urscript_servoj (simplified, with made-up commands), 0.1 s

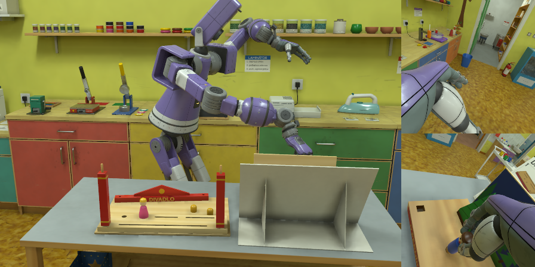R joints 90 26 -84 57 -137 59 -114, 679 -200 121, -1 1 -100, 93 -36 -1, 16, tips 15 29 124, 24 60 126, 6 60 126, -10 43 57. L joints 15 121 28 135 67 -64 146, 477 245 513, 64 -40 -65, -53 -85 0, 96, tips 15 12 123, 21 -106 124, 4 -106 125, -13 -107 122. Torso joints 474. Base. Camera 1197 -1731 704, -53 81 -27, 84 55 0
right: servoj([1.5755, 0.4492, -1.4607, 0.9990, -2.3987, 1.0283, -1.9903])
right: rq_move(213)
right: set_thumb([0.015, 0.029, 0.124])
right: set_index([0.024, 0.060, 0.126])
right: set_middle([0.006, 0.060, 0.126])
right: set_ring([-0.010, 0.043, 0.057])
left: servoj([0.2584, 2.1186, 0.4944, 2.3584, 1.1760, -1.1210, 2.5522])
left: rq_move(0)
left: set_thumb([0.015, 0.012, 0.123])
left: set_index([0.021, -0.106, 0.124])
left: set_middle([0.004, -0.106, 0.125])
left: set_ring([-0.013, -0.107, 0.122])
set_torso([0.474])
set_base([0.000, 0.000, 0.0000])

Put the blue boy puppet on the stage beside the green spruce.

right: servoj([1.5750, 0.4496, -1.4638, 1.0015, -2.4043, 1.0268, -1.9897])
right: rq_move(252)
right: set_thumb([0.015, 0.037, 0.122])
right: set_index([0.023, 0.056, 0.125])
right: set_middle([0.006, 0.056, 0.124])
